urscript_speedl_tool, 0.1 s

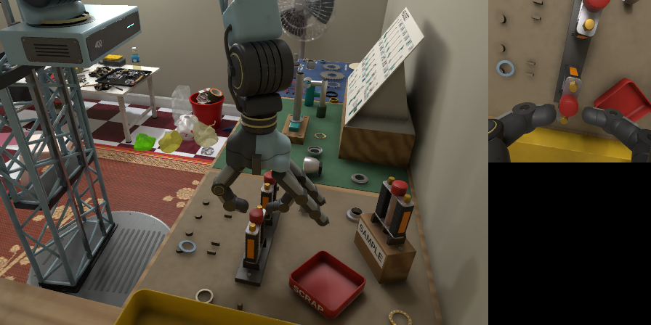R 27 460 548, 1 100 -4, 100 -1 -8, 31, tips 0 -29 157, 30 121 160, 0 26 160, -30 121 160. Base. Camera 1359, 0 54 84, 100 0 0

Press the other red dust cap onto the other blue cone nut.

speedl(in_tool([0.000, 0.000, 0.000, 0.03, 0.05, -0.01]), a=5)
rq_move(203)
set_thumb([0.000, 0.000, 0.000])
set_index([0.000, 0.000, 0.000])
set_middle([0.000, 0.000, 0.000])
set_ring([0.000, 0.000, 0.000])
set_base([0.000, 0.000, 0.00])
